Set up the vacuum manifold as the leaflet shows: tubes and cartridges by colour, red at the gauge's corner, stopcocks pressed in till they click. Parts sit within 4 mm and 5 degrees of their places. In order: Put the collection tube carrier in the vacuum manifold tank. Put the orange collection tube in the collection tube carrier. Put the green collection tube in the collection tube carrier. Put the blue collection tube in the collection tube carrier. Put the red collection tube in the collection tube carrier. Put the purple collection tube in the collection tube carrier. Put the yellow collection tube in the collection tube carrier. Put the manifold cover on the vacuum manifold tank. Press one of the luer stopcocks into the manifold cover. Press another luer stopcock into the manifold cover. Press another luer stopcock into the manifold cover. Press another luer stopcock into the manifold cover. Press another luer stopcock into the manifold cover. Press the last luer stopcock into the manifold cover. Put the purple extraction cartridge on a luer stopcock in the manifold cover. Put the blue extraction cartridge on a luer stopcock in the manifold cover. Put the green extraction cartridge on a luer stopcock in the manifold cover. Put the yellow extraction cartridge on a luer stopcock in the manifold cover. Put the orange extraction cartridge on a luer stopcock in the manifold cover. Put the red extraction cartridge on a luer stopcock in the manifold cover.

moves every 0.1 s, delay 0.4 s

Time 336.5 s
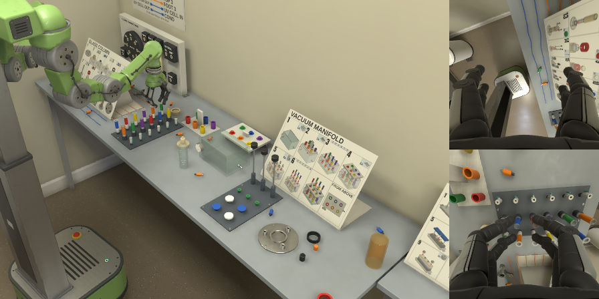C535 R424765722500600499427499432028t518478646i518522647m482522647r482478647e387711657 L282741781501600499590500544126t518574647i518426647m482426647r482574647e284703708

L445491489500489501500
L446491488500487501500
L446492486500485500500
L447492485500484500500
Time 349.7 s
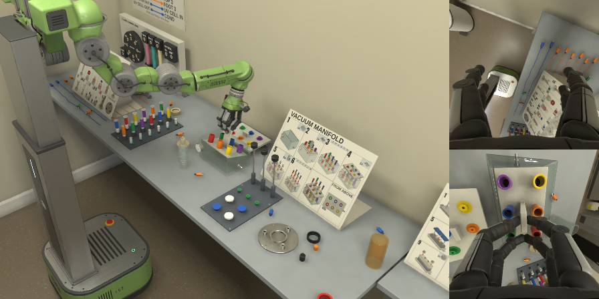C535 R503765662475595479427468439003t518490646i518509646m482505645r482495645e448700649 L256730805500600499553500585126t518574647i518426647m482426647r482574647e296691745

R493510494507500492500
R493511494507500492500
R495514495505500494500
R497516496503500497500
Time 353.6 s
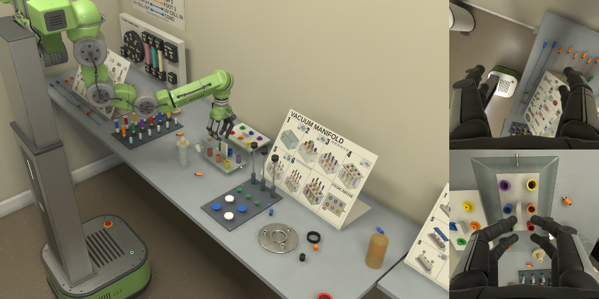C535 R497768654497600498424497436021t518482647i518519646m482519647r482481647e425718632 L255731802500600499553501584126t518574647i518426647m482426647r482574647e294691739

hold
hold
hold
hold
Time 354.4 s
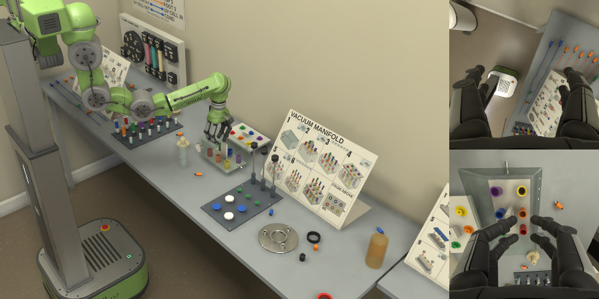C535 R495768649497600498424497435021t518482647i518519646m482519647r482481647e423718628 L252730796500600499553501585126t518574647i518426647m482426647r482574647e292691735

R483500513501499501500
R471500521503495502500 L498499497
R463500527504492503500
R458502531504491504500
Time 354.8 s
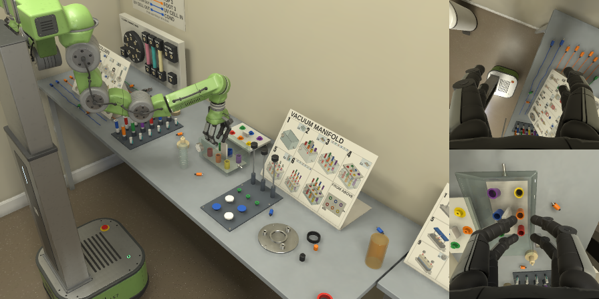C535 R494768647497600499424497436021t518482647i518519646m482519647r482481647e423718628 L252730794500600500553500585126t518574647i518426647m482426647r482574647e292691734

R459502533504491505500
R460503533504492505500
R459503532504492504500
R457503530504492504500
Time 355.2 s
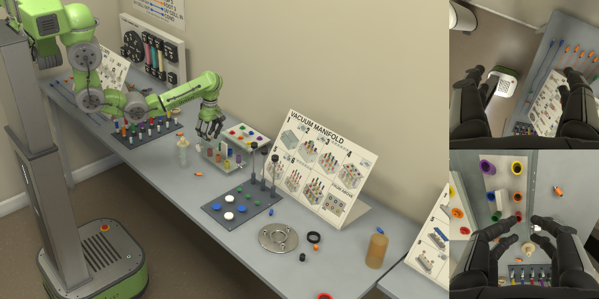C535 R483768656495600501428497431021t518482647i518519646m482519647r482481647e416720629 L252730795500600499553500585126t518574647i518426647m482426647r482574647e292691734

R456502528504492504500
R455501525504492505500
R453502523504492505500
R452502521504492505500
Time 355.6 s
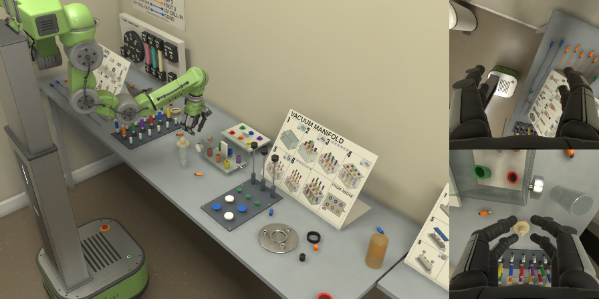C535 R463770672488599506438497421021t518482647i518519646m482519647r482481647e404723630 L252730795500600499553500585126t518574647i518426647m482426647r482574647e292691734

R451503518504492505500
R450502515503492505500
R449502512503493505500
R449502510503493506500
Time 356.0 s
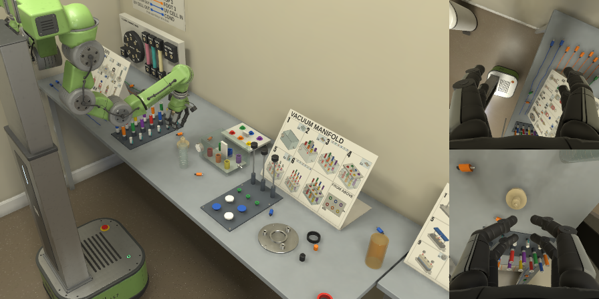C535 R446770682483598508447498415021t518482647i518519646m482519647r482481647e399724629 L251730795500600499553500585126t518574647i518426647m482426647r482574647e292691734

R448503508503492506500
R448503507502492505500
R448503506502492505500
R449503506503491506500
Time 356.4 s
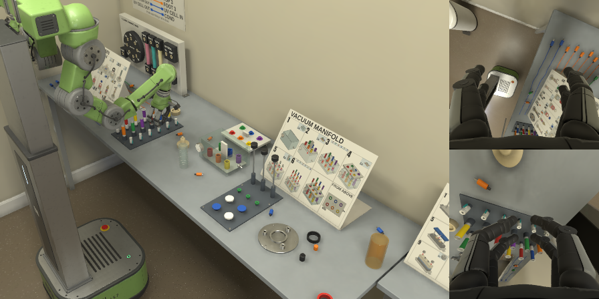C535 R422771690475596510458499409021t518482647i518519646m482519647r482481647e389728625 L252730795500600499553500585126t518574647i518426647m482426647r482574647e292691734

R450504505503491507500
R458508504503493505500
R470511503502496503500
R484513502
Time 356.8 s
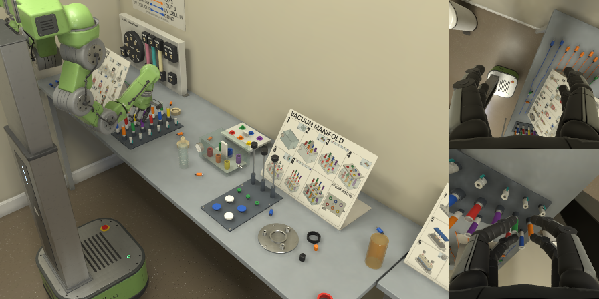C535 R402773692468594509468499405021t518482647i518519646m482519647r482481647e385730621 L251730795500600499553500585126t518574647i518426647m482426647r482574647e292691734

R496512500
R501507500
hold
R500500499
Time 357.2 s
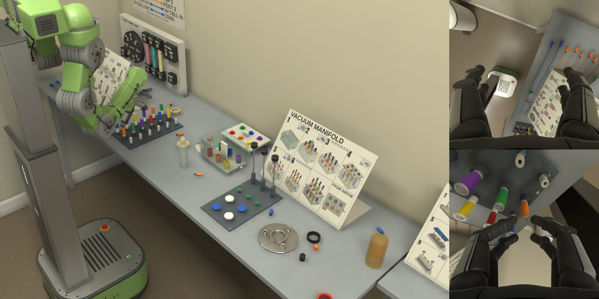C535 R383776694461592508478500402021t518482647i518519646m482519647r482481647e383733617 L251730795500600499553500585126t518574647i518426647m482426647r482574647e293691734

hold
hold
hold
R501500499
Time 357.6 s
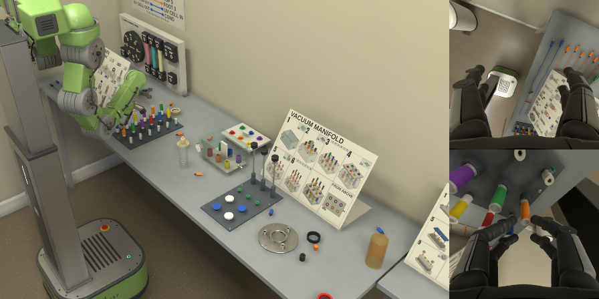C535 R383779695461591509478500402021t518482647i518519646m482519647r482481647e383734617 L252730795500600499553500585126t518574647i518426647m482426647r482574647e292691734

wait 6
R500499497t500505500i500496500m500495500r500505500
R499499497
Rt500505500i500496500m500495500r500505500
Rt500505500i500495500m500495500r500505500
Rt500501499i500499499m500498499r500502499
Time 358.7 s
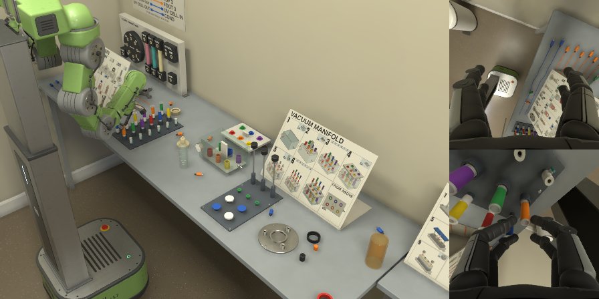C535 R383779695461591509478500402021t518482647i518519646m482519647r482481647e383734617 L251730795500600499553500585126t518574647i518426647m482426647r482574647e292691734

Rt500505498i500492497m500493497r500507497
Rt500509496i500486494m500488494r500512494
R500498498t500511495i500483493m500486493r500514493
R500490498m500490495r500510495
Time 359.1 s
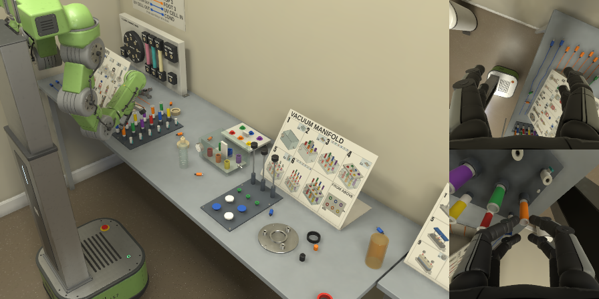C535 R383779694461592509478500402013t518486647i518516647m482513647r482487647e383734617 L251730795500600499553500585126t518574647i518426647m482426647r482574647e292691734

R501480499t500511495m500491496r500509496
R504469500
R508463500
R523466503500499500500
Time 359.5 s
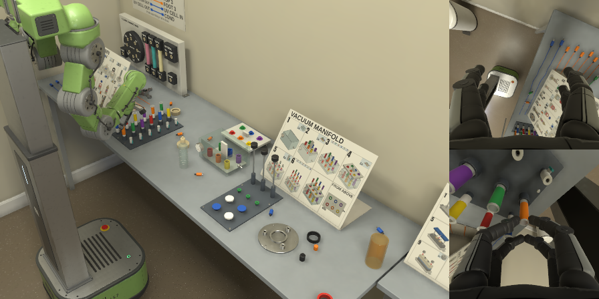C535 R383779694461592509478500402010t518487646i518514646m482506643r482494643e383734617 L251730795500600499553500585126t518574647i518426647m482426647r482574647e292691734

R539475506500498501500
R549485508500497501500
R552492508499497500500
R553495508
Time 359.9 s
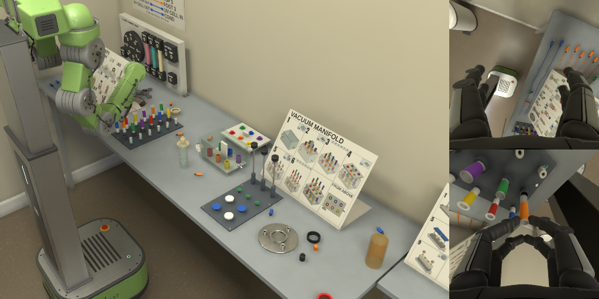C535 R385767694461592509478500402010t518488646i518514646m482506643r482494643e384730619 L251730795500600499553500585126t518574647i518426647m482426647r482574647e292691734

R553495508500498499500
R553495507501498499500
R553495504501498499500
R553495500500498499500
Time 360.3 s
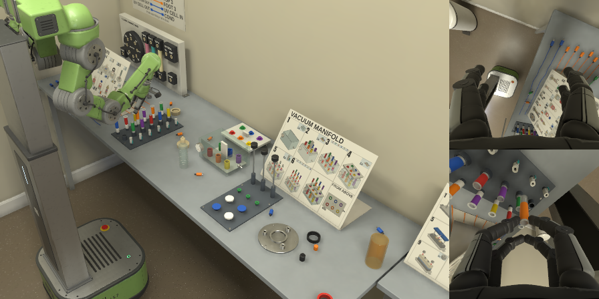C535 R406759698459591507482499402010t518488646i518514646m482506643r482494643e393719632 L251730795500600499553500585126t518574647i518426647m482426647r482574647e292691734

R553494495500498499500
R552494489500498498500
R550494484501498498500
R548494477500498499500
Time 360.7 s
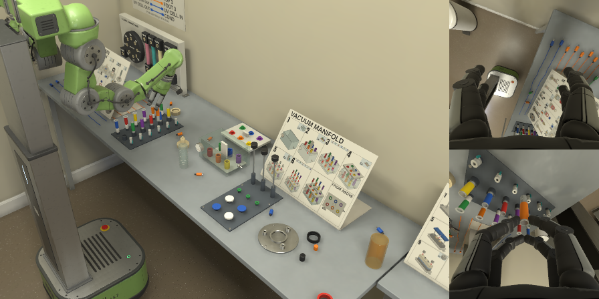C535 R428758701459591506484500401010t518488646i518514646m482506643r482494643e406711641 L252730795500600499553500585126t518574647i518426647m482426647r482574647e292691734

R546494472500497499500
R542494467
R539494463500498499500
R535495459500498499500
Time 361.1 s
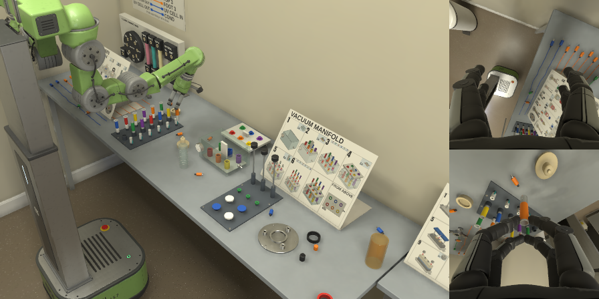C535 R450755697459591505487500401010t518488646i518514646m482506643r482494643e418703644 L252730795500600499553500585126t518574647i518426647m482426647r482574647e292691734

R533495456500498499500
R531495455500498500500
R530494455500498500500e520488487
R530495455499498500500e521490487
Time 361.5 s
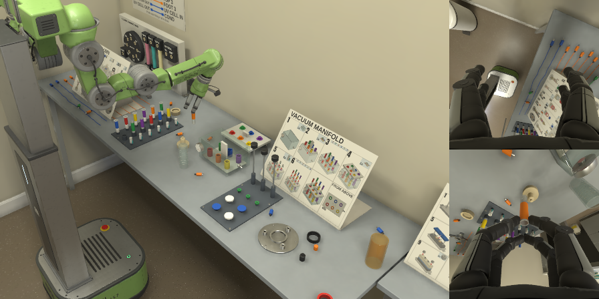C535 R468753683459591504491500400010t518488646i518514646m482506643r482494643e428696641 L252730795500600499553500585126t518574647i518426647m482426647r482574647e292691734

R530498457499498499500e521493487
R526511461500497499500
R520526469
R511533482
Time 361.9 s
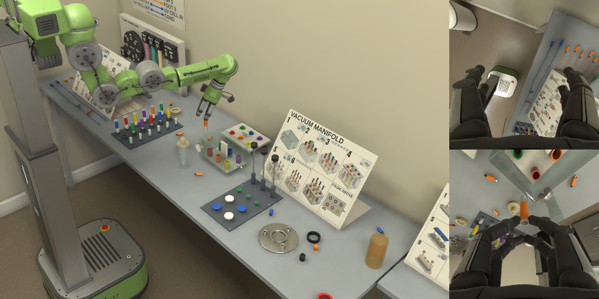C535 R481751665459591503493501400010t518488646i518514646m482506643r482494643e436690635 L252730795500600499553500585126t518574647i518426647m482426647r482574647e292691734

R504532493499499499500
R500526499
R499517500
R499508500
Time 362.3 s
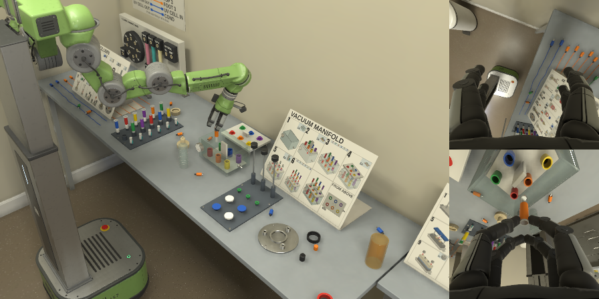C535 R491756651459591502496500400010t518488646i518514646m482506643r482494643e442692631 L252730795500600499553500585126t518574647i518426647m482426647r482574647e292692734

hold
hold
hold
hold
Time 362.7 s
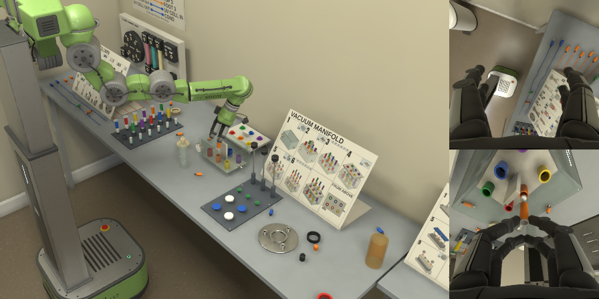C535 R492767650459591501497499400010t518488646i518514646m482506643r482494643e444699631 L252730795500600499553500585126t518574647i518426647m482426647r482574647e292692734

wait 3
R498500499
R497501499
R498504499
R499507499
R499510499
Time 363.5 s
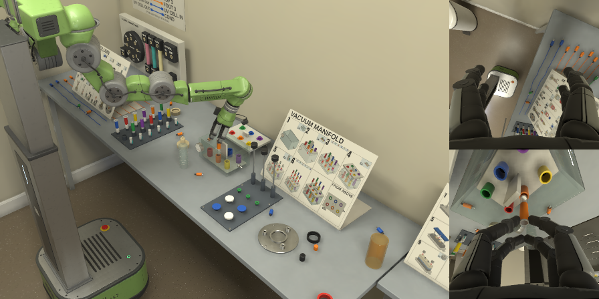C535 R492767650459591501497500400010t518488646i518514646m482506643r482494643e443699631 L252730795500600499553500585126t518574647i518426647m482426647r482574647e292692734

R499511499
R499511499
R500510499
R500506499
